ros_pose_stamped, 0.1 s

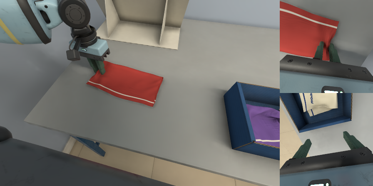R 449 -526 114, 1 0 -100, 100 1 1, 100. L 532 253 14, 0 -5 -100, 13 99 -5, 18. Base. Head 14 55. Camera 228 17 364, 56 14 -82, 24 -97 0
right_pose: {position: {x: 0.4494, y: -0.5257, z: 0.1143}, orientation: {x: 0.704, y: 0.710, z: 0.004, w: 0.004}}
right_gripper: {position: 0.1005}
left_pose: {position: {x: 0.5323, y: 0.2529, z: 0.0139}, orientation: {x: 0.067, y: 0.997, z: -0.025, w: 0.001}}
left_gripper: {position: 0.0182}
base: {forward: 0.0000, left: 0.0000, turn_left: 0.000}
head: {pan: 0.246, tilt: 0.961}

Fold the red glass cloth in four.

right_pose: {position: {x: 0.4499, y: -0.5257, z: 0.1142}, orientation: {x: 0.704, y: 0.710, z: 0.004, w: 0.004}}
left_pose: {position: {x: 0.5311, y: 0.2495, z: 0.0099}, orientation: {x: 0.067, y: 0.997, z: -0.025, w: 0.001}}
left_gripper: {position: 0.0112}
base: {forward: 0.0000, left: -0.0001, turn_left: 0.000}
